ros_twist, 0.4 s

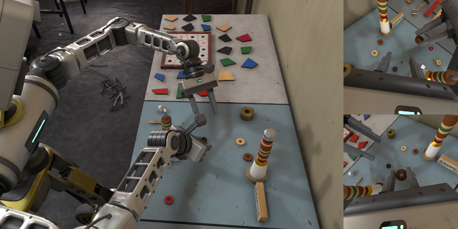R 530 97 146, 44 55 -71, 78 -63 0, 30. L 537 203 161, 34 -62 -71, -88 -48 1, 49. Base. Camera 535 -427 848, -12 66 -74, 99 11 -5

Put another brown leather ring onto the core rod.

right_twist: {linear: {x: -0.168, y: 0.045, z: 0.130}, angular: {x: 0.01, y: -0.02, z: 0.16}}
right_gripper: {position: 0.000}
left_twist: {linear: {x: 0.190, y: -0.044, z: -0.120}, angular: {x: 0.01, y: -0.01, z: 0.08}}
left_gripper: {position: 0.049}
cmd_vel: {linear: {x: 0.000, y: 0.000}, angular: {z: 0.000}}
